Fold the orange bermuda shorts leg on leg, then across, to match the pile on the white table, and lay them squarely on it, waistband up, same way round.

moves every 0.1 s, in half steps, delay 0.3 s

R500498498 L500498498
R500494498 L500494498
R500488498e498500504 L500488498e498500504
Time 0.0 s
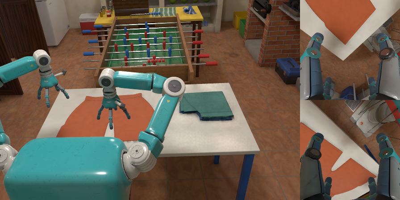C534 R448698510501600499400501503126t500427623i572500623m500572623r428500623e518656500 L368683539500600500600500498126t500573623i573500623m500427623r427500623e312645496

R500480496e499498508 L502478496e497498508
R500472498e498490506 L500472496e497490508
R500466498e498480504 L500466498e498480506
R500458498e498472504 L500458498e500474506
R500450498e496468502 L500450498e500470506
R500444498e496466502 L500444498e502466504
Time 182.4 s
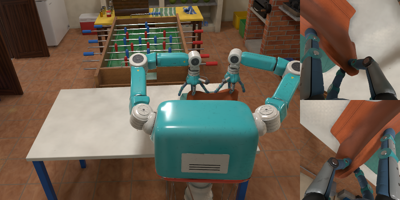C534 R603711577500600500497500600002t500496621i584500618m500511621r425500622e666665543 L549710576500600500503500400002t500504619i584500618m500488623r424500621e477659569

R502500527e486500510 L495502526
R502498527 L495500526
R500498527 L495500526
R500498529 L496498528
R502498527 L496498528
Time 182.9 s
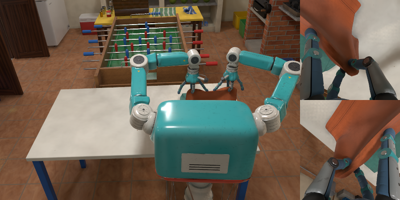C534 R603713584500600500497500600002t500496621i584500618m500511621r425500622e664666546 L549711583500600499503499400002t500504619i584500618m500488623r424500621e478661569

R503496516 L497498518
L497498505502500501500
hold
hold
hold
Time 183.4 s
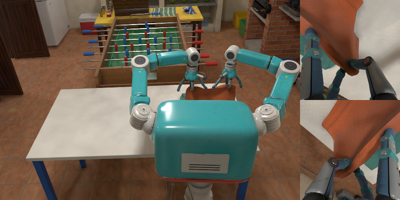C534 R602713591500600500497500600002t500496621i584500618m500511621r425500622e660667548 L549711590500600499503499400002t500504619i584500618m500488623r424500621e479662570

hold
hold
hold
hold
hold
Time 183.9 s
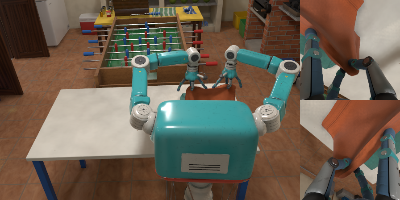C534 R602713591500600500497500600002t500496621i584500618m500511621r425500622e660667548 L549711590500600500503500400002t500504619i584500618m500488623r424500621e480662570

hold
hold
hold
hold
hold
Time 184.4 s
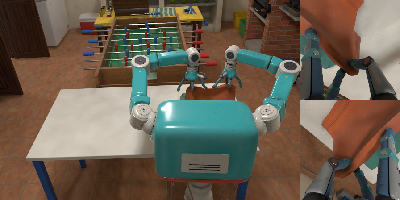C534 R602713591500600500497500600002t500496621i584500618m500511621r425500622e660667548 L549711590500600500503500400002t500504619i584500618m500488623r424500621e480662570

hold
hold
hold
hold
R501496504 L497498503
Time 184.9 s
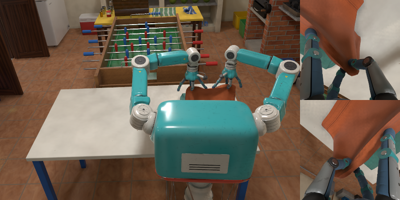C534 R602713591500600500497500600002t500496621i584500618m500511621r425500622e660667548 L549711590500600500503500400002t500504619i584500618m500488623r424500621e480662570

R501496510 L496498509
R500498515502500499500 L496498514
R501498516 L495500518502500499500
R501498518 L495500518
R500498521502500499500 L495500520502502501500
